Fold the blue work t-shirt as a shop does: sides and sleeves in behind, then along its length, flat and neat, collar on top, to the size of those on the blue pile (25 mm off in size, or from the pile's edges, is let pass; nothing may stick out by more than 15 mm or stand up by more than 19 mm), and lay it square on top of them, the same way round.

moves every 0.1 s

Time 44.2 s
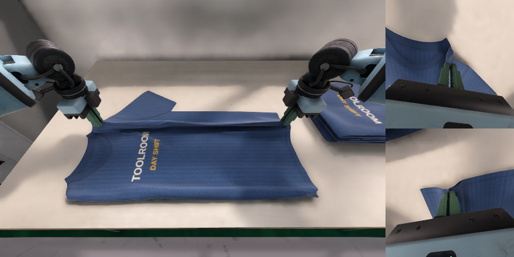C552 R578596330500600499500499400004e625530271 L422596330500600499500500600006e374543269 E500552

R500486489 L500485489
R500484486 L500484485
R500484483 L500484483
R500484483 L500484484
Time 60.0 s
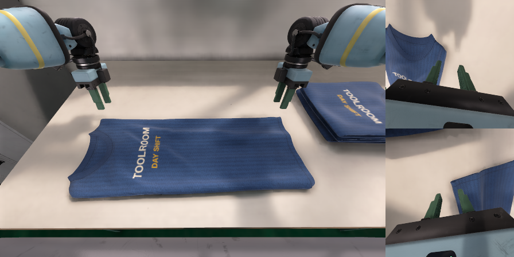C552 R578591348501597476500476403044e599525290 L422591348500597475500525597043e401526289 E500552

R500481495510500501500 L500481495510500500500
R500480489510500501503 L500479489510500500503
R500479486510500500500 L500478485510500500500
R500478486509500500503 L500478485509500499504
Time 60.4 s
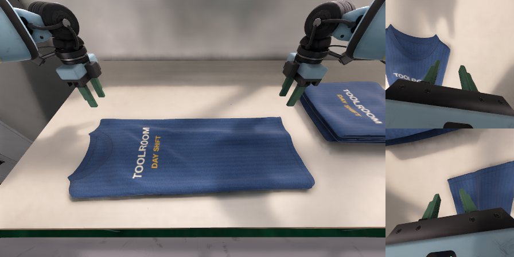C552 R578582344500600491501491400050e610517281 L422582343500600490500510600050e390518281 E500552

R500479486509500500500 L500479486508500499500
R500481487508500500500 L501481488508500500500
R500488492505500501500e513499488 L501488492505500500500
hold
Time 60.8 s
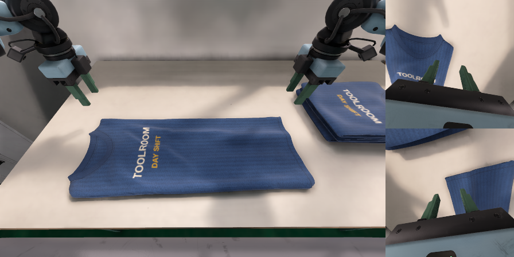C552 R578575339499600501501501400050e618513273 L422575339500600500500500600050e382514273 E500552

R500501500499500500500
hold
hold
R500496500e501501500 L500496499e499500500
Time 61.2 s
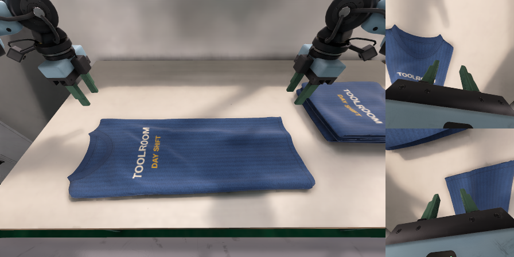C552 R578575339500600500501500400050e618513273 L422575339500600499500501600050e382514273 E500552

R500491500e502500500 L499490500e497501500
R501485501501500500500e503496500 L499484501501500500500e497499500
R500479500e502491499 L500479500e498494500
R500474500e501488499 L500474500e499490500
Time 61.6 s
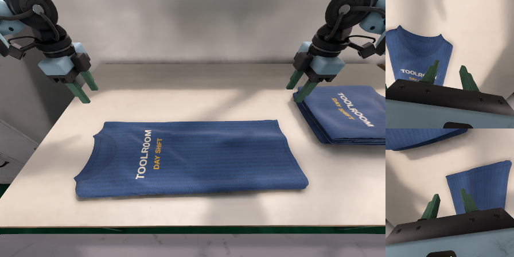C552 R578575341500600501501501400050e619517274 L422574341501600500500500600050e381519274 E500552

R500470500e500486499 L499470500e501487500
R501472500e499483499 L499472500e501485499
R500474500e498481498 L500474500501500501500e502483499
R500480500501500500500e498484498 L500480500e501484499
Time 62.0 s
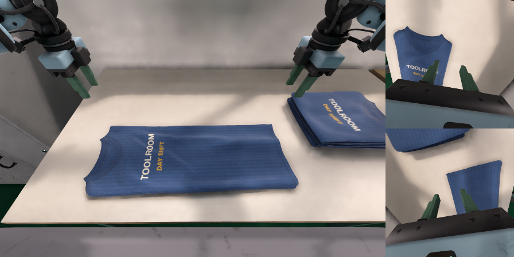C552 R578572344500600501501501400050e618520277 L422572344500600501500499600050e382523277 E500552

R500483500e499487498 L500483500e501487500
R500481500e499486498 L500481500e502485499
R500479500e497482498 L501479500e503483497
R500481499e496482498 L500481500e503483497
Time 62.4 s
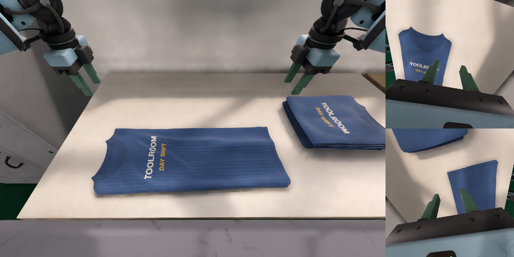C552 R578573348499600502501502400050e617523280 L422573348500600501500499600050e383525280 E500552

R500478500e496481497 L499478500e504482497
R500476500e495479497 L500476500501500500500e504480496
R500480500e495481497 L500480500e505482496
R500482500e494483496 L500482500e506483496
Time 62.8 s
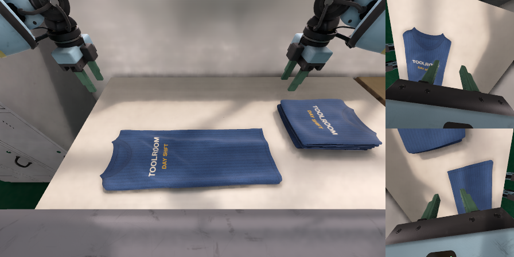C552 R578574355500600502501502400050e615526286 L422574354500600502500498600050e385529286 E500552

R500481500e493481495 L500481500e507481495
R500482500e492482495 L500482499e509482495
R500485500e490485495 L500486499499500500500e511485495
R499489500e487486495 L500489501e514486495
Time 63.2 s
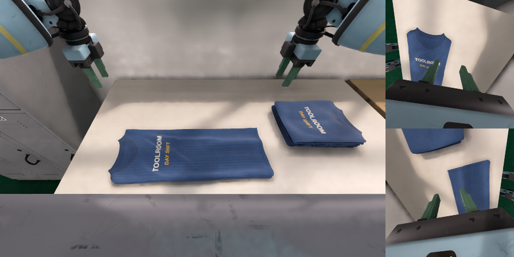C552 R578577364499600502501502400050e611529294 L422577364500600501500499600050e388532294 E500552

R500497500499500500500e487492496 L500497501499500500500e514492496
R500504501498500500500e491501500 L500504501498500500500e509501499
R500507501 L500507500
hold
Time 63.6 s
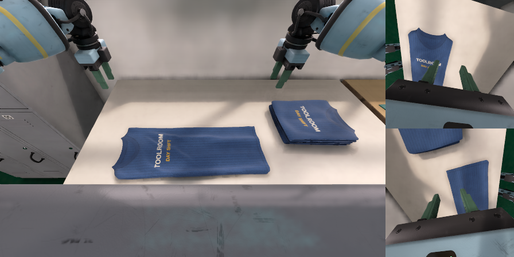C552 R578583369500600499501499400050e607532298 L422583369500600498500502600050e393535298 E500552

R501493500
hold
hold
B500498503
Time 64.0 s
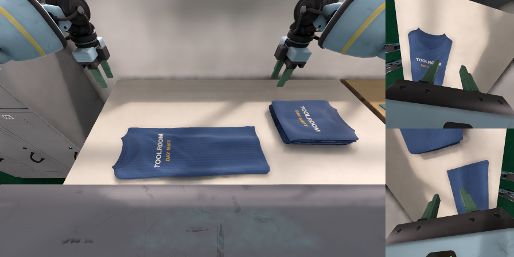C552 R578582369500600500501500400050e608532298 L422582369500600499500501600050e392534298 E500552

L500499501 B500493509
B501487515
B501482521
B502477527
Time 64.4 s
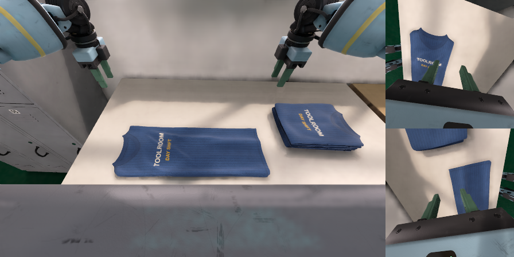C552 R578582369500600500501500400050e608532298 L422582369500600499500501600050e393534298 E500552

B502473533
B503470537
B503467540
B504465542
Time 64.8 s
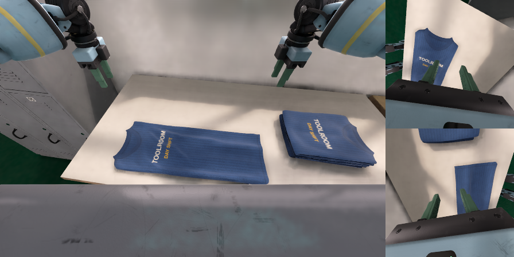C552 R578582369500600500501500400050e607532296 L422582369500600499500501600050e392534299 E500552

B504464544
B504464544
B503464544
B503466542
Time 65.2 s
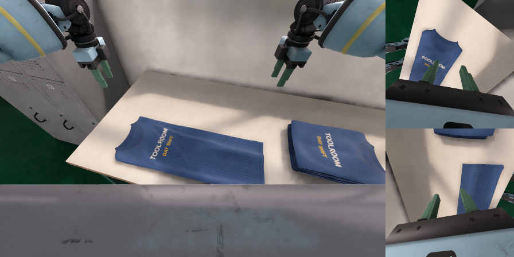C552 R578582369499600500501500400050e607531296 L422582369500600499500501600050e392534299 E500552

B503468539
B503471535
B502474531
B502479526
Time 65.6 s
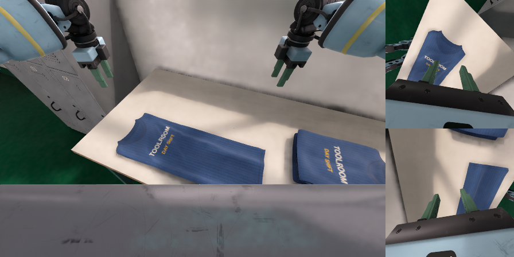C552 R578582369499600500501500400050e607531297 L422582369500600499500501600050e392534299 E500552

B501484520
B501489513
B500495507
hold
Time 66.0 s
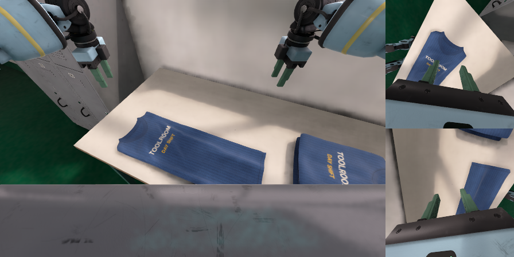C552 R578582369499600500501500400050e607531298 L422582369500600499500501600050e392534298 E500552

hold
hold
hold
R500501500500499500500 L502500500
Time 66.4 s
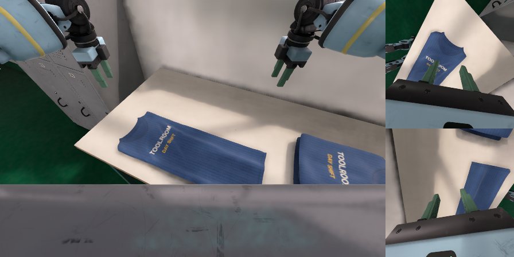C552 R578582369499600500501500400050e608531298 L422582369500600499500501600050e392534298 E500552

R495504499500492500500 L504504496500497500500
R490507499500484500500 L507507492500495500500
R488508498500481500500 L508509491500494500500
R489508498501481500500 L509509491500494500500
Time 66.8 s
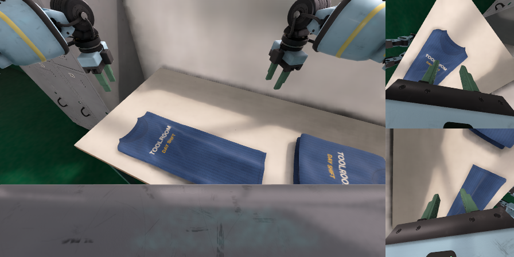C552 R574585368500600500523500403050e607533298 L425585366500600500493500600050e391535297 E500552

R489509499501481500500 L509509491500494500500
R489509499500481500500 L509508491500495500500
R488508498500481500500 L509508491500495500500
R488508498500480500500 L509508491500495500500
